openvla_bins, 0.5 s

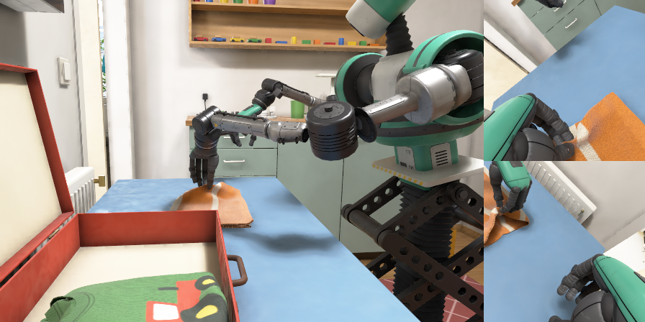R 11 -65 1311, -1 99 16, -95 4 -31, 28, tips 15 25 124, 21 68 125, 4 69 125, -13 69 122, -27 71 109. L -92 67 1080, -1 98 20, 18 20 -96, 0, tips 14 -41 123, 19 -56 125, 4 -55 125, -13 -50 121, -28 -52 109. Base. Camera 304, 1 -99 -17

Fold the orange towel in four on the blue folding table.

128 128 128 128 128 128 74 128 128 128 128 128 128 128 128 128 128 128 128 128 128 128 129 122 118 133 128 129 0 128 128 128 128 128 128 128 128 128 128 128 128 128 128 128 128 128 128
